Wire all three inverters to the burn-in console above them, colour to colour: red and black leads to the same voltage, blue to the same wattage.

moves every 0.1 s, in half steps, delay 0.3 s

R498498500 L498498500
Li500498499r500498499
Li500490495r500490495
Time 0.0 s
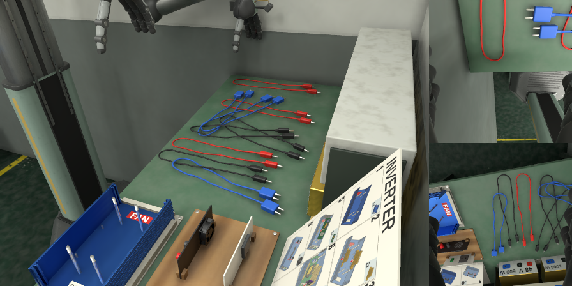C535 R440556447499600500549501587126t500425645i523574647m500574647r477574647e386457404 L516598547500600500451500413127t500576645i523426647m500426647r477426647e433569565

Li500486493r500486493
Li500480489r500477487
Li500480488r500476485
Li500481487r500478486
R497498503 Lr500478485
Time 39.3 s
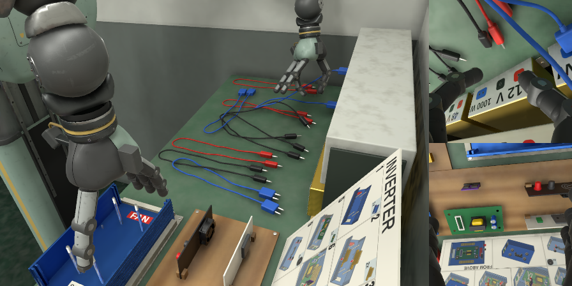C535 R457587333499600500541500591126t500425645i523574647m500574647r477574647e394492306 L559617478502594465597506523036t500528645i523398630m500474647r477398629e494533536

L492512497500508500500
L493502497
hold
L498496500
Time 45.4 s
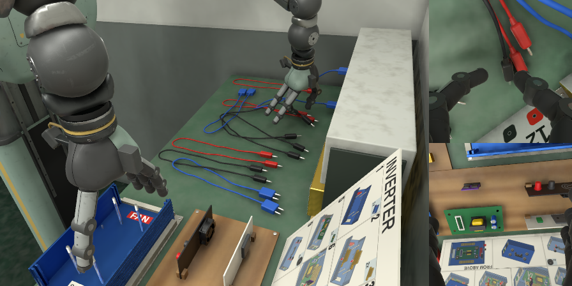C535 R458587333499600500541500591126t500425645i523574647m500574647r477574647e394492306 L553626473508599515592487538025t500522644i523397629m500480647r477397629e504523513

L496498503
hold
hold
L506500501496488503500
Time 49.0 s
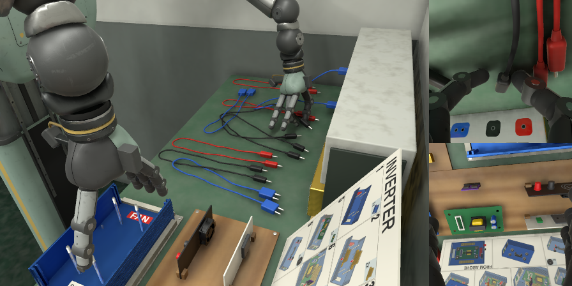C535 R458587333499600500541501591126t500425645i523574647m500574647r477574647e394492306 L553635472511596475578506562023t500521645i523397629m500481647r477397629e495532535

L500494498507510507500
hold
L498498500502500500500
hold
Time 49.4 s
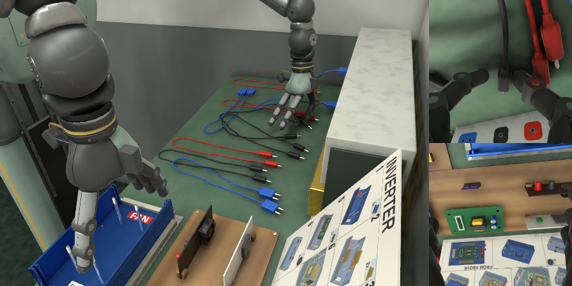C535 R458587333499600500541500591126t500425645i523574647m500574647r477574647e394492306 L553634471502598482584508553023t500521645i523397629m500481647r477397629e499530526

hold
Lt500498500m500502500
Lt500495500m500505500
hold
Lt500495500m500505500
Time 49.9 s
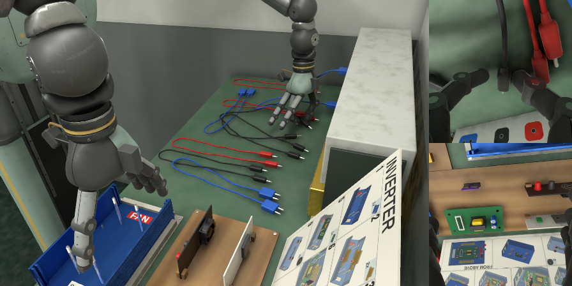C535 R458587333499600500541500591126t500425645i523574647m500574647r477574647e394492306 L553634471502599483584508553023t500521645i523397629m500481647r477397629e499530525

Lt500495500m500505500
Lt500495500m500505500
Lt500495498m500509497r500501500
Lt500482491i500503502m500528484r500503503
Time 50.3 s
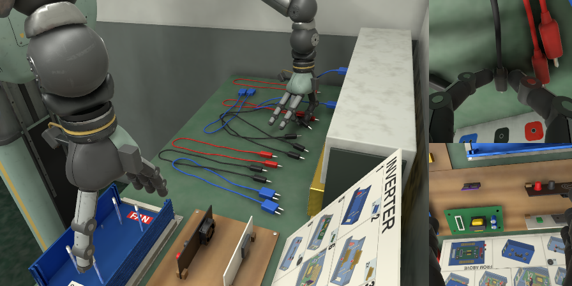C535 R458587333499600500541500591126t500425645i523574647m500574647r477574647e394492306 L553634471502599483584508553013t500516645i523397629m500486647r477397629e499530525

Lt500471482i500506505m500543469r500506505
Lt500468479i500506505m500546464r500506505
Lt500468480i500506505r500508506
Li500506505m500546464r500506504
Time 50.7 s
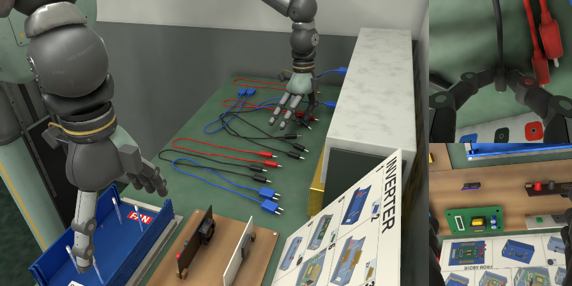C535 R458587333499600500541500591126t500425645i523574647m500574647r477574647e394492306 L553634471502599483584508553008t500513644i523400632m500488646r477399631e499530525

L498500500i500507505r500503502
Li500507505
hold
Li500504503r500498499
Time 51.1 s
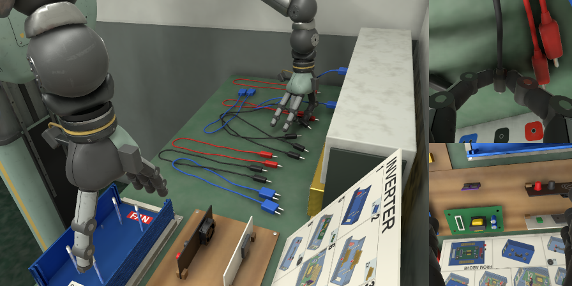C535 R458587333499600500541500591126t500425645i523574647m500574647r477574647e394492306 L554634471502599483584508553007t500512644i523407637m500488646r477413641e499530525

L496494501
L496478503i500501500
L497462507i500499499
L505454521498494498500
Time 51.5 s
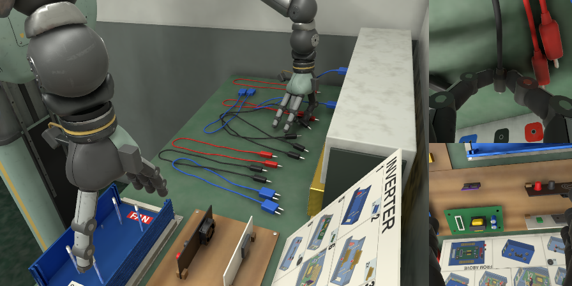C535 R458587333499600500541500591126t500425645i523574647m500574647r477574647e394492306 L553634471502599483584508553007t500512644i523413641m500488646r477412641e499530525

L514458538495488497500
L522474557495478495500
L530488570493470491500
L534498580492466489500
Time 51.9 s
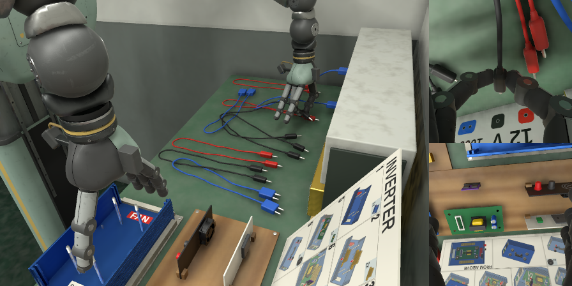C535 R457587333499600500541500591126t500425645i523574647m500574647r477574647e394492306 L555626475504598482582507557007t500512644i523416643m500488646r477411640e497527531

L536498584492466489500
L536498584490464489500
L536500580490466489500
L534506568493472491500e484504518
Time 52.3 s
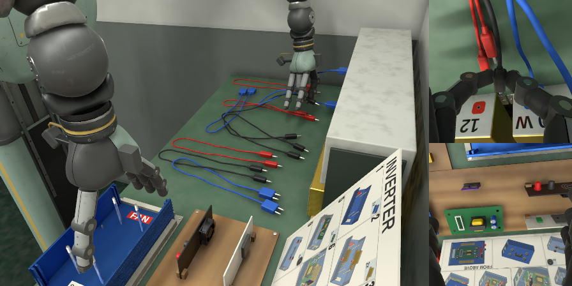C535 R458587333499600500541500591126t500425645i523574647m500574647r477574647e394492306 L563625492515597479567506574007t500512644i523416643m500488646r477411640e491528542

L534512552495478493500e496504503
L530520526495486497500
L527526508498494498500
L516520500
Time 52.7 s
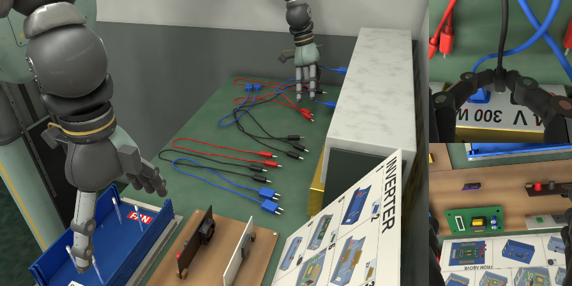C535 R457587333499600500541500591126t500425645i523574647m500574647r477574647e393492306 L571626505526594478550506586007t500512644i523416643m500488646r477411640e488528546

hold
hold
hold
L506500501498498498500
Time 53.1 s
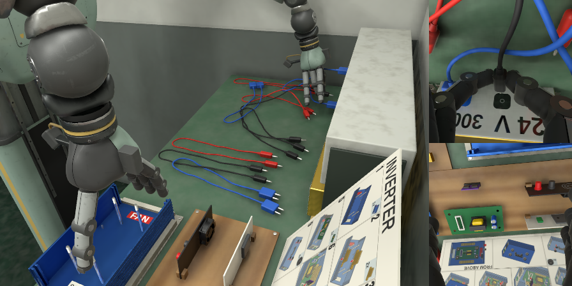C535 R458587333499600500541500591126t500425645i523574647m500574647r477574647e394492306 L576630505527594479548506587007t500512644i523416643m500488646r477411640e490531543

L518502497495498495500
L520502495
L514500496
L508500497
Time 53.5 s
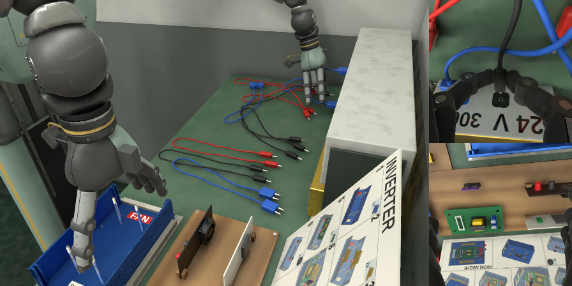C535 R457587333499600500541500591126t500425645i523574647m500574647r477574647e394492306 L578630505529593478547506588007t500512644i523416643m500488646r477411640e490531542

L506500497
L503500495
L504500497
hold
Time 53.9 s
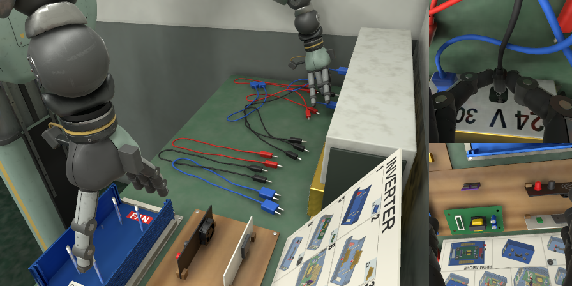C535 R458587333499600500541500591126t500425645i523574647m500574647r477574647e394492306 L580630504530593478547506588007t500512644i523416643m500488646r477411640e492532540

L498498498
hold
hold
L505500495
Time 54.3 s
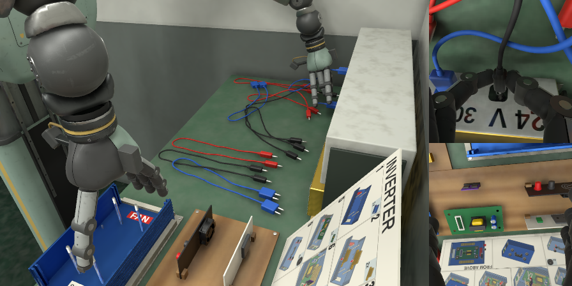C535 R458587333499600500541500591126t500425645i523574647m500574647r477574647e394492306 L581630504530593478547506588007t500512644i523416643m500488646r477411640e492532539

L515500490
L520500485
L524498482
L516496486
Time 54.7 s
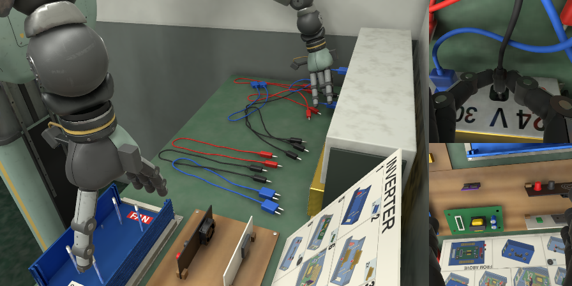C535 R457587333499600500541500591126t500425645i523574647m500574647r477574647e394492306 L582630503530593478547506588007t500512644i523416643m500488646r477411640e493532537

hold
hold
L513496490
hold
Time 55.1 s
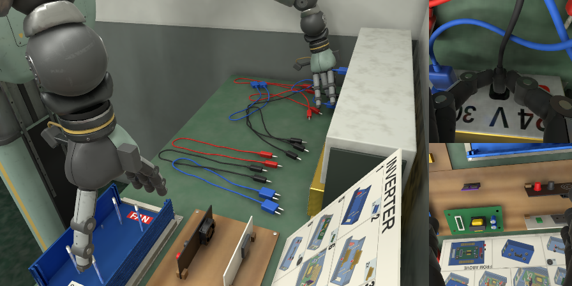C535 R457586333499600500541500591126t500425645i523574647m500574647r477574647e394492306 L583631502529593478547506588007t500512643i523416643m500488646r477411640e495533534

hold
L509496491
hold
L511496490
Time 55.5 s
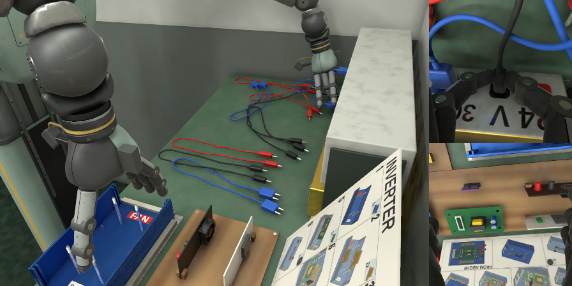C535 R457587333499600500541500591126t500425645i523574647m500574647r477574647e394492306 L584631502529593478547506588007t500512643i523416643m500488646r477411640e495533533

hold
hold
L500496498
L493496505
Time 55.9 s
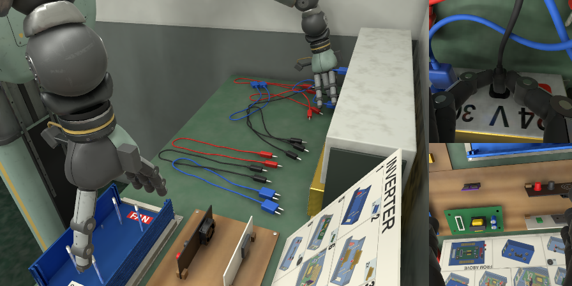C535 R457586333499600500541500591126t500425645i523574647m500574647r477574647e394492306 L584631502529593478547506588007t500512643i523416643m500488646r477411640e495533533

L493496507
hold
hold
L494496503t500472484i500494496m500543469r500499499
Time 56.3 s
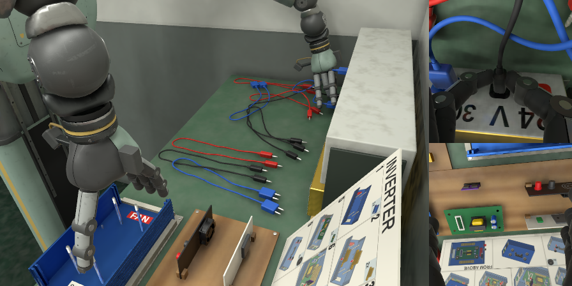C535 R458587333499600500541500591126t500425645i523574647m500574647r477574647e394492306 L584631502530593477548506588007t500512643i523416643m500488646r477411640e494533535

L494496503t500486493m500526486r500495496
Lt500502500i500488491m500502498r500492494
Lt500509501i500482486m500493500r500491493
Lt500509501m500492500r500488490
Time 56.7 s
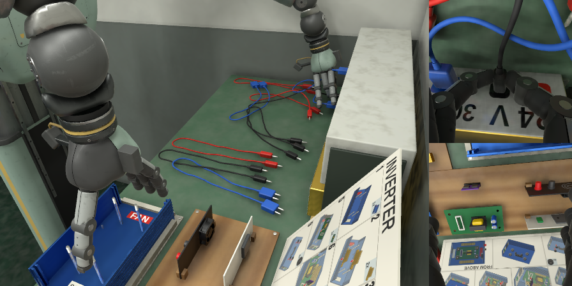C535 R458587333499600500541500591126t500425645i523574647m500574647r477574647e393492306 L584631502530593477548506588007t500513644i523414642m500488646r477411640e494533536

Lt500509501m500493500r500489490
Lt500507501m500497501r500491492
Lt500505501r500494495
L494488503m500501500
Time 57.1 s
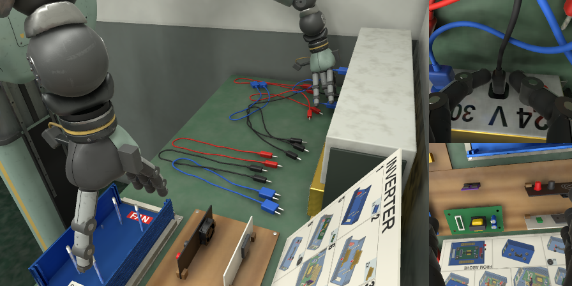C535 R457587333499600500541500591126t500425645i523574647m500574647r477574647e394492306 L583630503530593477547506588022t500520644i523400632m500480646r477398630e494533536

L487466506r500501500
L479444507r500501501
L470426502t500501500r500502502
L465410497t500499500
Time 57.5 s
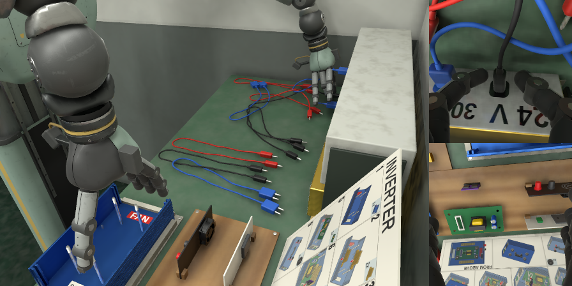C535 R458587333499600500541500591126t500425645i523574647m500574647r477574647e394492306 L582628503530593478547506588027t500524645i523399630m500480647r477394626e493531538

L462404491r500501500
L461402483t500498500e478462527
L458408474t500498500r500499499
L453426456t500498500r500496497
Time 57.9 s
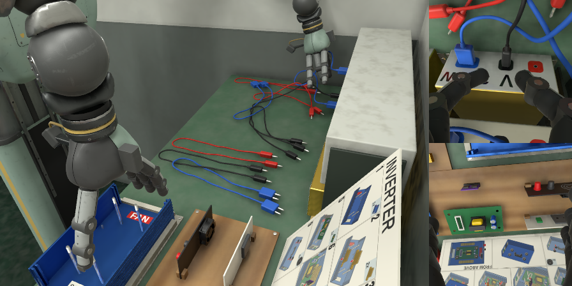C535 R458587333499600500541501591126t500425645i523574647m500574647r477574647e394492306 L576610503530593477547506588026t500524645i523399630m500480646r477398629e487524548

L448456435500498502500
L446482419r500498498
L447500413500498502500
L449520412
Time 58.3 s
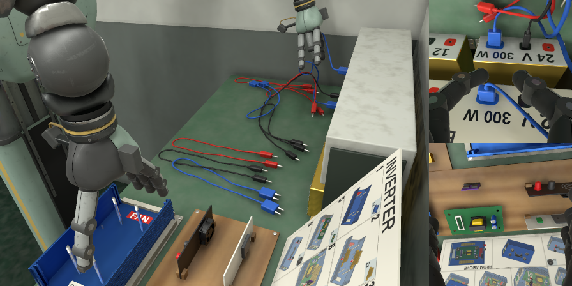C535 R458587333499600500541501591126t500425645i523574647m500574647r477574647e394492306 L566595494530593477547506588024t500521645i523398630m500480646r477397629e483519551

Re502500502 L454538418500498502500e528506468
L457554423500498502500
L460558429
L458562433500498502500
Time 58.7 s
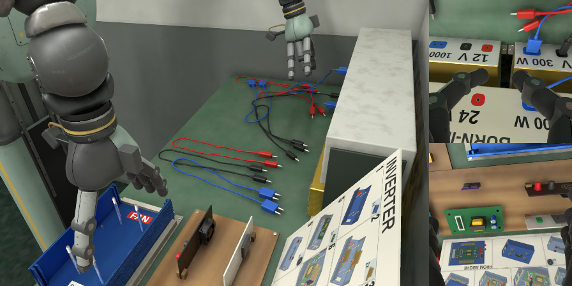C535 R458587333499600500541500591126t500425645i523574647m500574647r477574647e394492306 L556600476529593479545506589024t500521645i523398630m500480646r477397629e487520547

L460562433
L460560435
L466554442500498500500
L471544452e520520459
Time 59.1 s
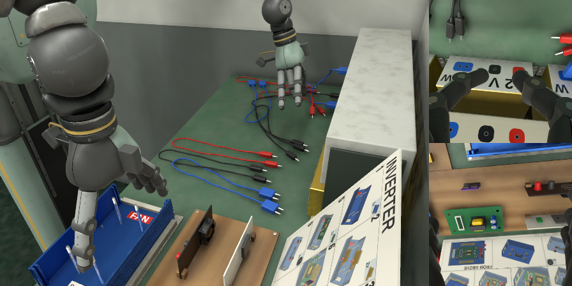C535 R458587333499600500541500591126t500425645i523574647m500574647r477574647e394492306 L547613460528594479544506590024t500521645i523398630m500480646r477397629e493525539

L477532465e516512467
L485520478
L493506493
hold
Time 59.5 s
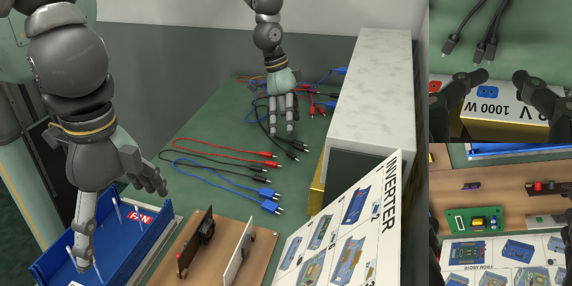C535 R458587333499600500541500591126t500425645i523574647m500574647r477574647e394492306 L541624449529594480543506590024t500521645i523398630m500480646r477397629e497530530

L498498500
L498498500
L506502499500508500500
L518510501500520500500
L525518503500526500500
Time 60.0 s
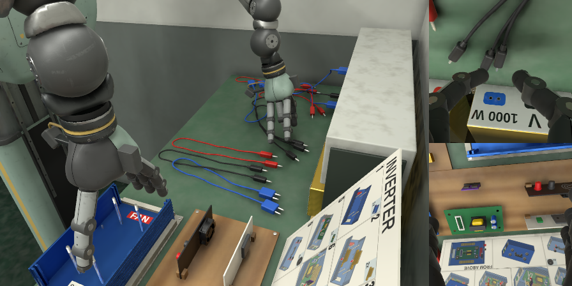C535 R457587333499600500541500591126t500425645i523574647m500574647r477574647e394492306 L540625448529594480543506590024t500521645i523398630m500480646r477397629e498530529

L520522501500524500500
L512524500500516500500
L504524501
L500516502
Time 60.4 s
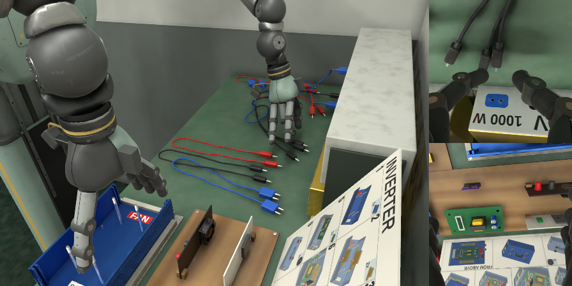C535 R458587333499600500541500591126t500425645i523574647m500574647r477574647e394492306 L545628448525594476555506583024t500521645i523398630m500480646r477397629e498531529

hold
hold
hold
L501500508
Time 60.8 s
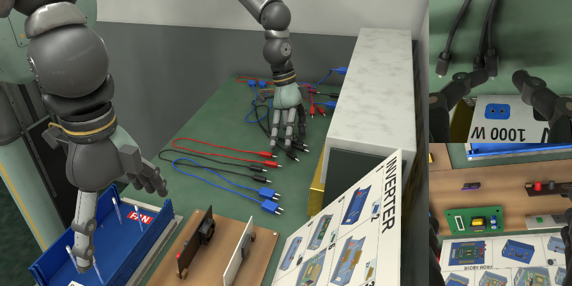C535 R458587333499600500541500591126t500425645i523574647m500574647r477574647e394492306 L546632448524594475559506580024t500521645i523398630m500480646r477397629e498533528

L506502515
L509502519
L509498519
L500494512
L490490501
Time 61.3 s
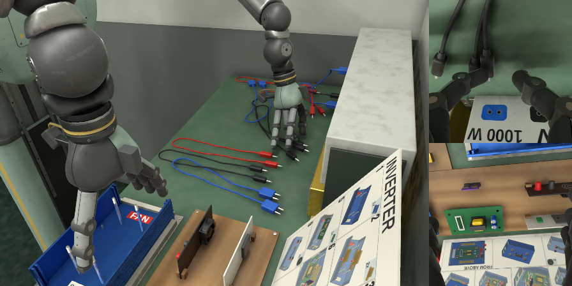C535 R457587333499600500541500591126t500425645i523574647m500574647r477574647e394492306 L547632450524594475559506580024t500521645i523398630m500480646r477397629e497533529

L485486496
L485486494
hold
hold
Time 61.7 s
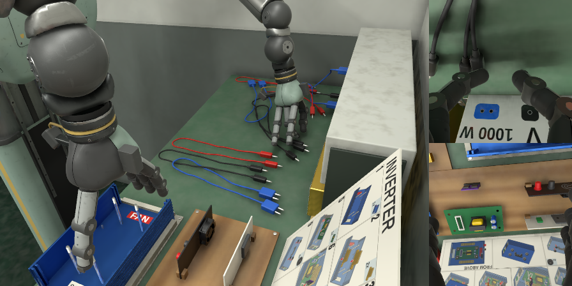C535 R458587333499600500541500591126t500425645i523574647m500574647r477574647e394492306 L547631452524594475559506580024t500521645i523398630m500480646r477397629e497533531

hold
L498498500
L496498499500502500500
L491502491500512500500
L486506486498520500500
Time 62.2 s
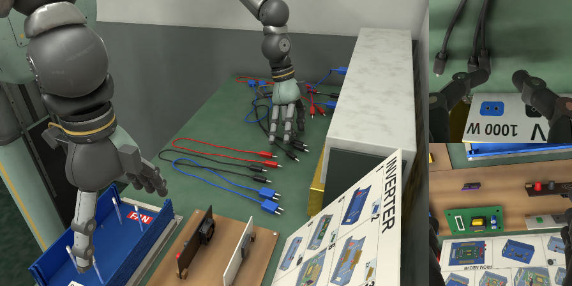C535 R458587333499600500541500591126t500425645i523574647m500574647r477574647e394492306 L545630451524594475559506580024t500521645i523398630m500480646r477397629e497532531

L486514490498516500500
L493518497
L496512501
hold
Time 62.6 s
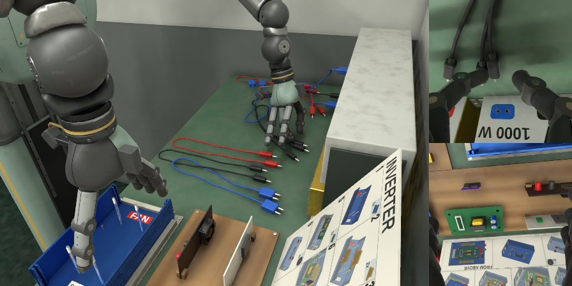C535 R457587333499600500541500591126t500425645i523574647m500574647r477574647e394492306 L543632449521594472567507574024t500521645i523398630m500480646r477397629e497533530

hold
L503500506
L508502513
L510502517e502494498
L508500515
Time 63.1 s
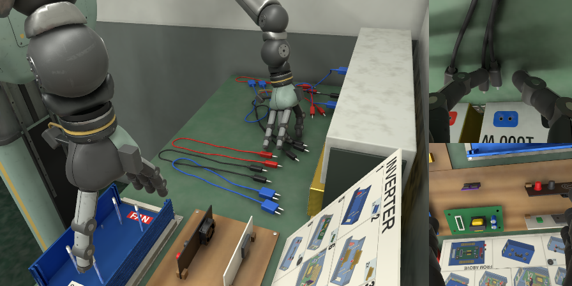C535 R457587333499600500541500591126t500425645i523574647m500574647r477574647e394492306 L543634449521594472567507573024t500521645i523398630m500480646r477397629e497534530

L501498510
L494500503
L492498499m500502501
hold
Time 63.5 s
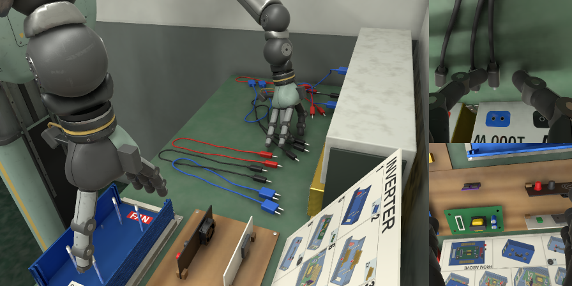C535 R457587333499600500541500591126t500425645i523574647m500574647r477574647e394492306 L545634452521594472567507574025t500521645i523398630m500479646r477397629e496533531

L498498500
Lm500501500
hold
L499504492m500501499
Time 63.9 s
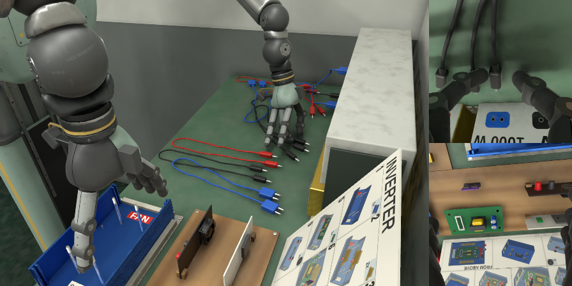C535 R457587333499600500541500591126t500425645i523574647m500574647r477574647e394492306 L545634452521594472567507574024t500521645i523398630m500480647r477397629e496533531

L500510486502502498500
L501506490
Lm500499500
hold
hold
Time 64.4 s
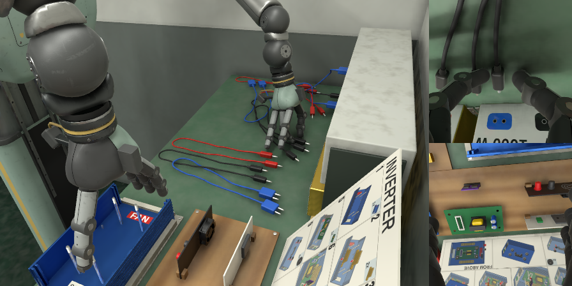C535 R457587333499600500541500591126t500425645i523574647m500574647r477574647e394492306 L545635450522594472568506573022t500521645i523398630m500482647r477397629e497534529

L500500498t500496500i500499499m500504500
L502500498t500495500m500505500
Lt500495500m500505500
Lt500495500m500505500
Lt500495500m500505500
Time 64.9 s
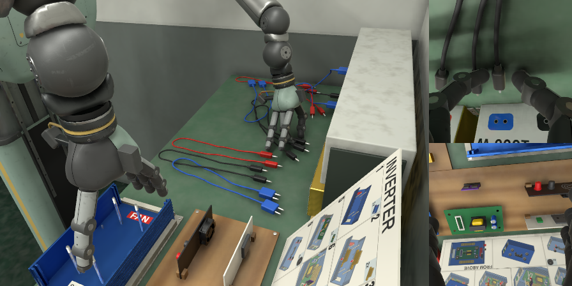C535 R457587333499600500541500591126t500425645i523574647m500574647r477574647e394492306 L545635450522594473568506573020t500520645i523399630m500482647r477397629e497534529

Lt500495500m500505500
Lt500493497m500510496r500501501
L496496501t500481490i500501501m500529483r500505505
L496482501t500470481i500504504m500543468r500506505
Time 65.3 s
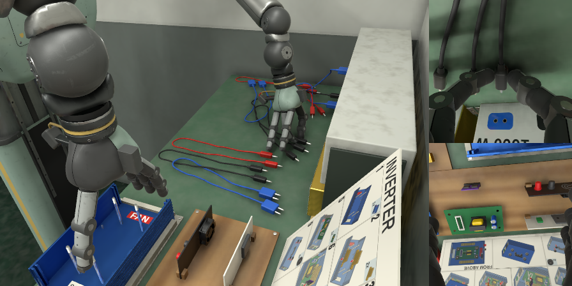C535 R457587333499600500541500591126t500425645i523574647m500574647r477574647e394492306 L546635450522594472568506573012t500516646i523399631m500487647r477397629e497534529

L494462501t500474485i500507506m500538474r500506505
L492442503t500480490i500508506m500531482r500506505
L491426507t500487494i500506505m500524488r500506505
L500414514500494502500i500507505r500507505
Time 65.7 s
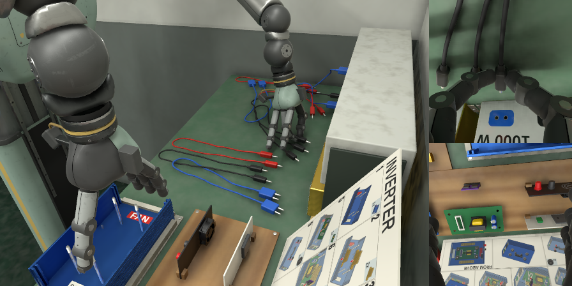C535 R458587333499600500541500591126t500425645i523574647m500574647r477574647e394492306 L545632450521594472568506573007t500513644i523403634m500488646r477402633e497532530

L511412519500486502500t500486494i500506504r500506504
L524414525500476500500t500482491i500504502m500528484e497462510
L532424528500470500500t500482492i500502501m500527485r500505503
L540440523500474500500t500485494i500503501m500523488r500505503
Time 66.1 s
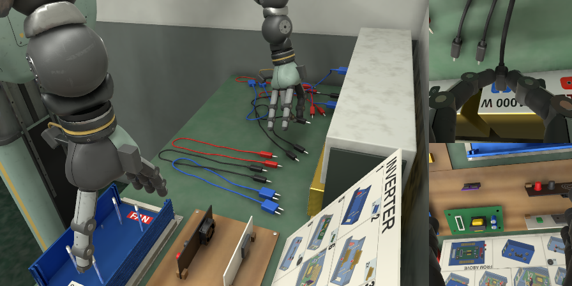C535 R457587333499600500541500591126t500425645i523574647m500574647r477574647e394492306 L546614453522594473564506576008t500514644i523411640m500488646r477410639e495525535

L542460512500482500500i500505502
L540480498500490500500i500505502r500503502
L533496489t500485493i500505503r500502501
L519502489i500505502
